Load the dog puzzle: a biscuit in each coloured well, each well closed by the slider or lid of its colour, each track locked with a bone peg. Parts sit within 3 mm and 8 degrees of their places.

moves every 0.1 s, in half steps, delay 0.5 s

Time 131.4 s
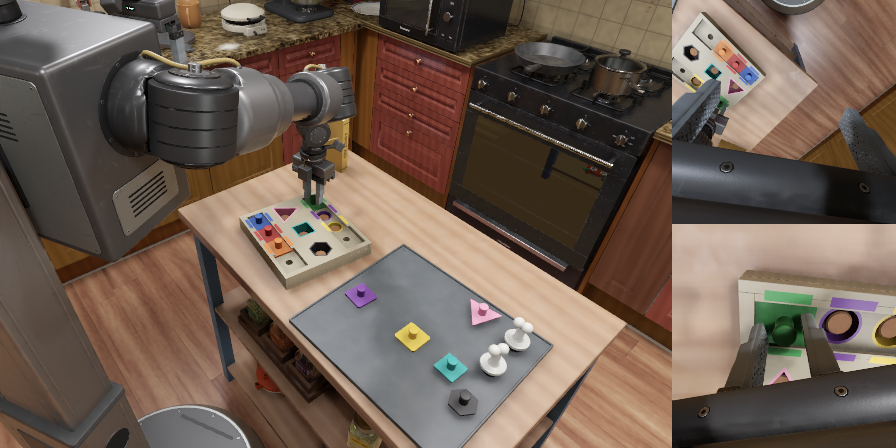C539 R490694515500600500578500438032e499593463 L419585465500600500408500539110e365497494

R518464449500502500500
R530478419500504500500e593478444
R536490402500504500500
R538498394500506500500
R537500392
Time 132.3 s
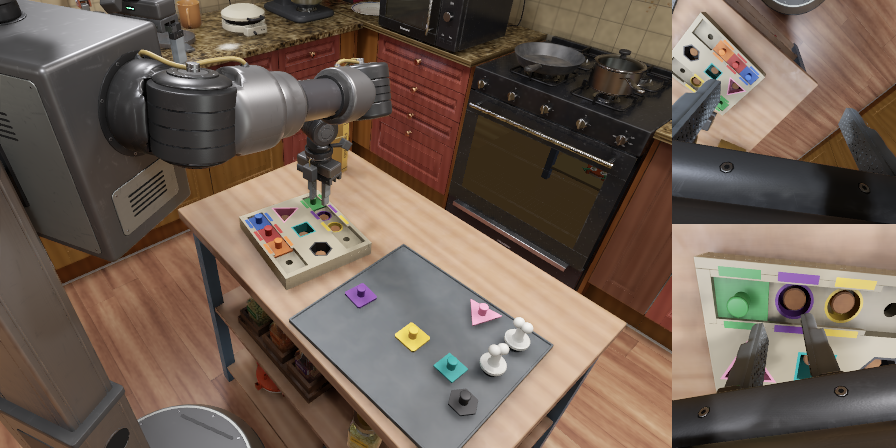C539 R496686499501600501577500436032e522587450 L419585465500600500408500539110e365496494

R539500392500506500500
R537500392500506500500
R536500394498506501500e541484407
R536500396498506501500
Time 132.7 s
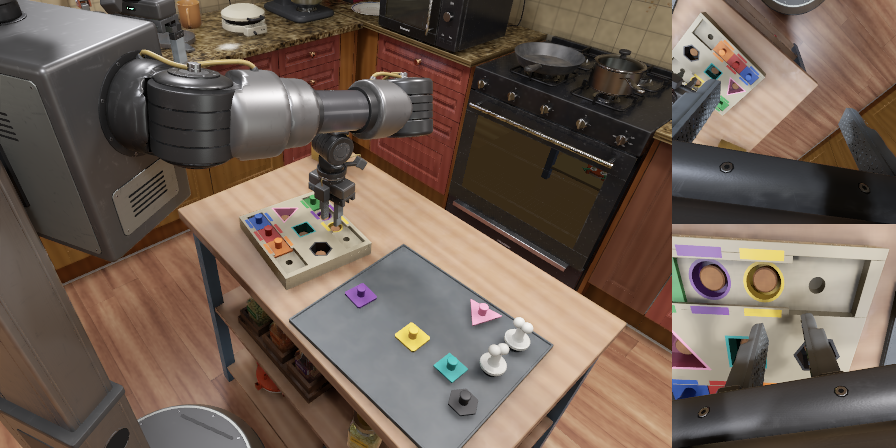C539 R504686478500600500574500433032e537587433 L419585465500600500408500539110e365496494

R534502402500506500500
R530506411500504500500
R522512433500504500500
R515520460
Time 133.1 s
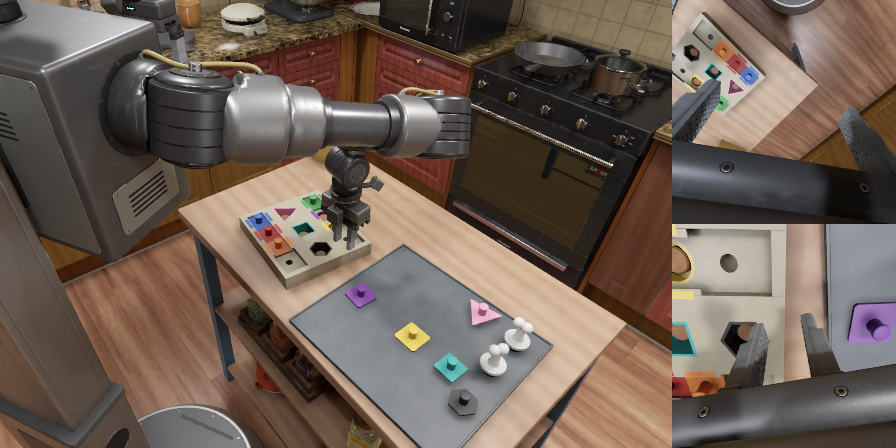C539 R512686456500600501572500430032e546585414 L420585465500600500408500539110e365496494

R506522485500502500500
hold
hold
hold
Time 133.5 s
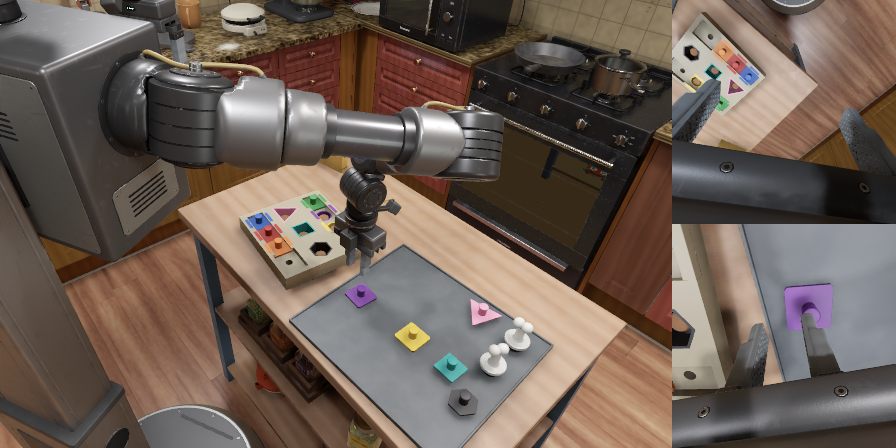C539 R519687438500600500569500428032e551584396 L419585465500600500408500539110e365496494

hold
R500520500
R500538500
R500544500
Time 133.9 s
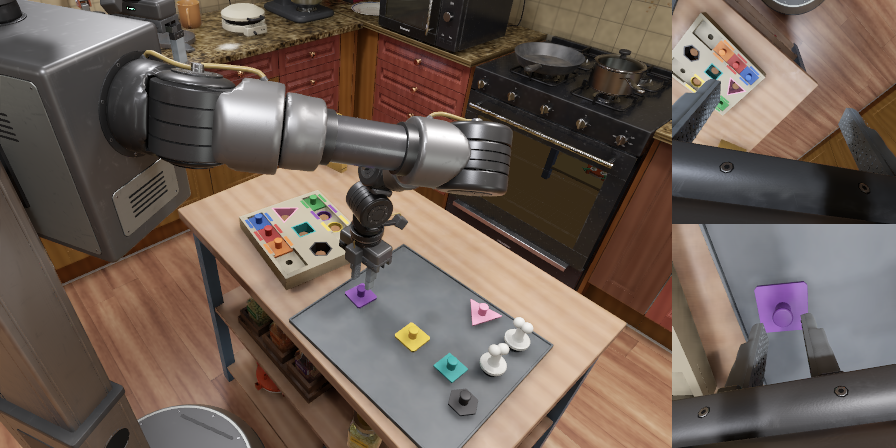C539 R520690434500600500568500427032e551585395 L419585465500600500408500539110e365496494

R499534502
R498520499
hold
hold
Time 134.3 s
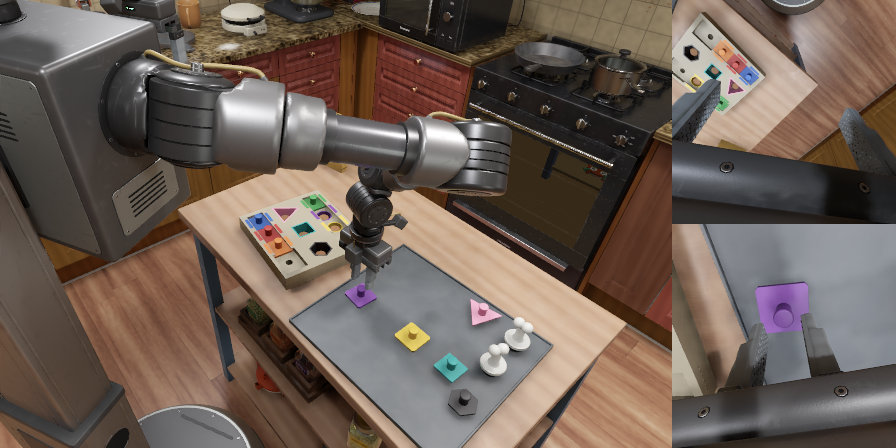C539 R520692434500600500568500427032e551587396 L419585465500600500408500539110e365496494

hold
hold
R500500500500500500468
hold
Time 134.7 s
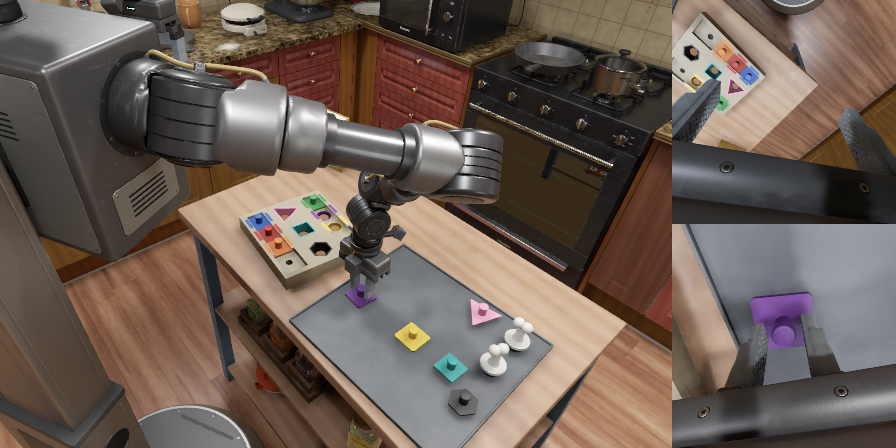C539 R520698435500600500568500427032e550590396 L419585465500600500408500539110e365496494

R500500500
hold
hold
hold
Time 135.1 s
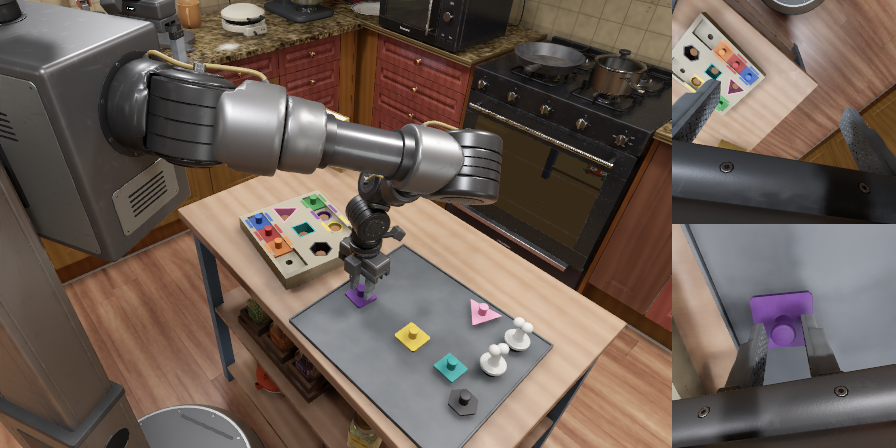C539 R520698434500600500568500427031e550590396 L419585465500600500408500539110e365496494

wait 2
R498482506
R498462514500502500500
R493448542
R490448570498502499500e495478559
R485460597498502499500e485484587
R485476610498504499500e476492597
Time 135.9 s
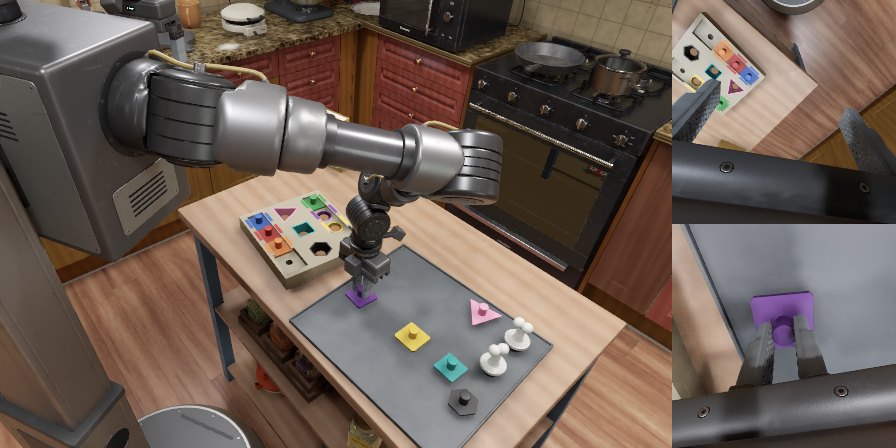C539 R520698434500600500568500427019e550589396 L419585465500600500408500539110e365496494

R484492616500504500500e468502599
R484498614
R483504601500502500500
R485506587501504498500
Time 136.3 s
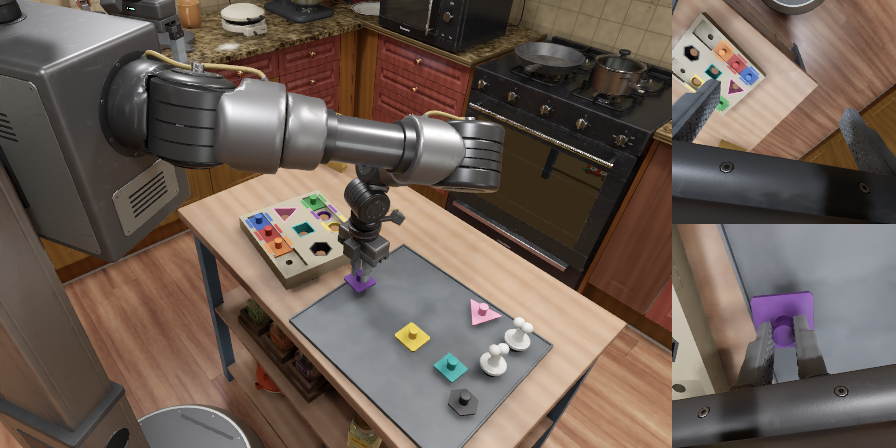C539 R519689444500600500567500426019e549585406 L419584465500600500408500539110e365496494

R489508563
R495510542502502499500
R499508520
hold
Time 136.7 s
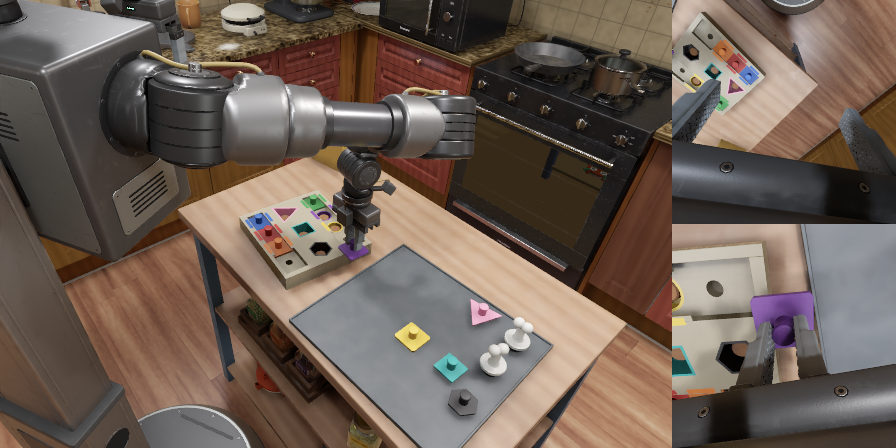C539 R515687467500600499566500425019e541586425 L419585466500600500408500539110e365496493

hold
R499500498
hold
R498502499
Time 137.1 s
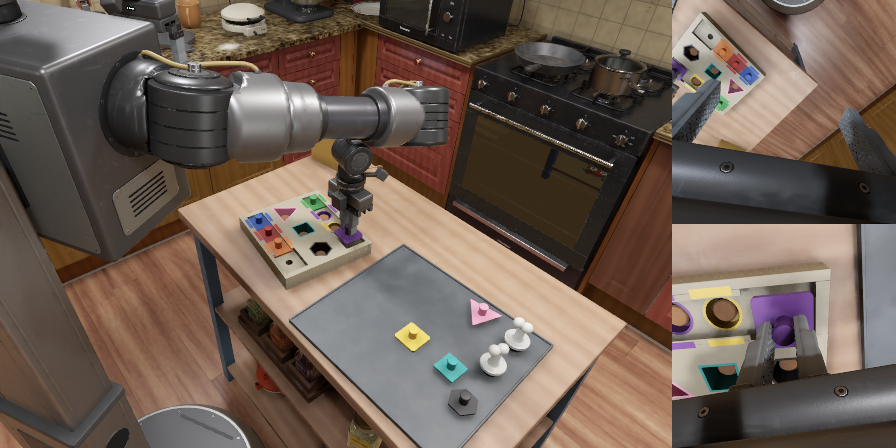C539 R513689478500600500564500423019e537588432 L419585465500600500408500539110e365496493

R500506500
R500512500
R500512500
R500512500
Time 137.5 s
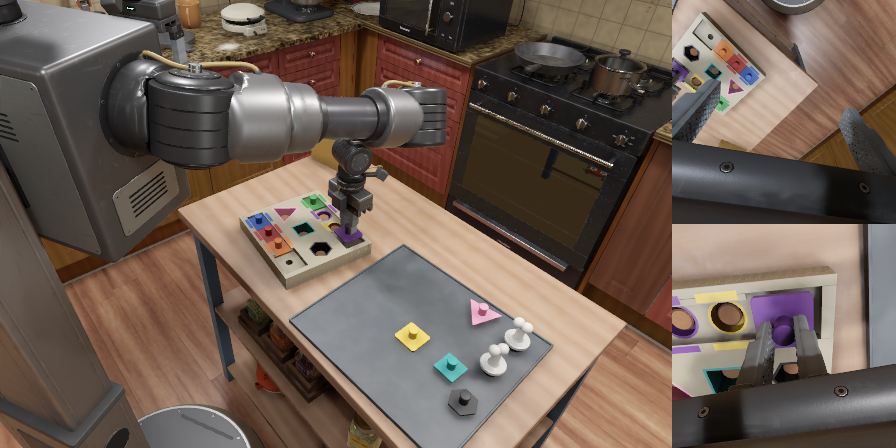C539 R513689479500600500564500423019e537588432 L419585465500600500408500539110e365496494

R500512500
R500512500
R500510500
R500508500
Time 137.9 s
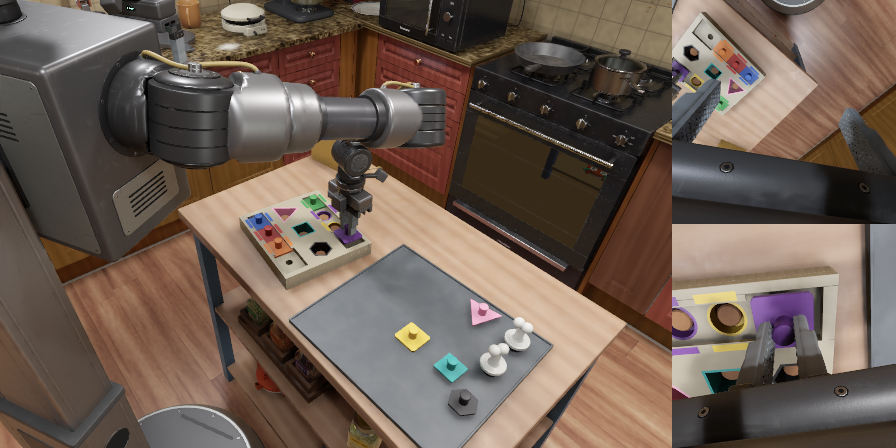C539 R513691479500600500564500423019e536589432 L419585465500600500408500539110e365496494

hold
hold
hold
R493500511
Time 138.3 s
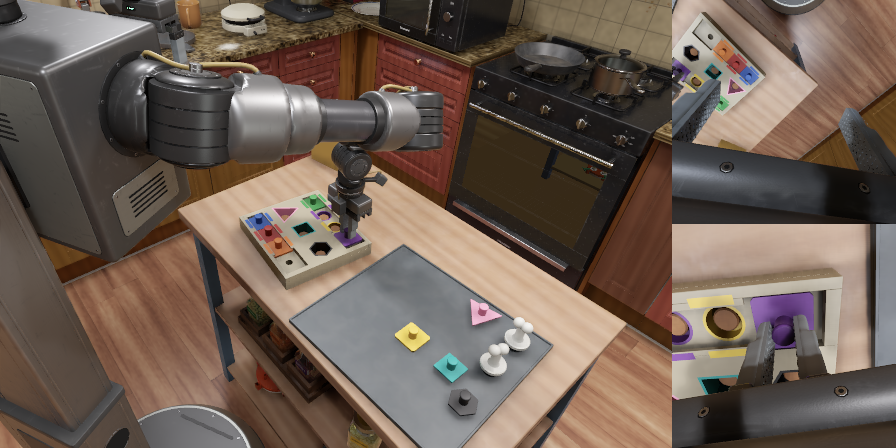C539 R513693479500600500564500423019e535591433 L419585465500600500408500539110e365496494

R483500526
R471500546
R461500562
R456500571
